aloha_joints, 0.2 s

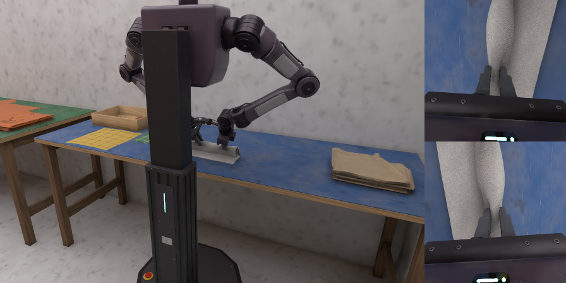R joints 43 42 -124 117 32 -58 -6, 283 -64 61, 50 22 -84, 86 0 51, 14. L joints 43 44 -123 117 31 -58 -6, 283 70 62, 50 -21 -84, -86 1 -51, 14. Torso joints 879. Base. Camera -960 -540 576, 86 38 -35, 40 -92 0
[0.749, 0.764, -2.151, 2.046, 0.536, -1.009, -0.104, 0.12, 0.756, 0.737, -2.169, 2.035, 0.562, -1.017, -0.104, 0.13, 0.879, 0.000, 0.000, 0.000]

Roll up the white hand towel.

[0.700, 0.644, -2.310, 1.965, 1.018, -0.979, -0.397, 0.10, 0.730, 0.600, -2.356, 1.953, 1.049, -1.006, -0.377, 0.11, 0.879, 0.000, 0.000, 0.000]
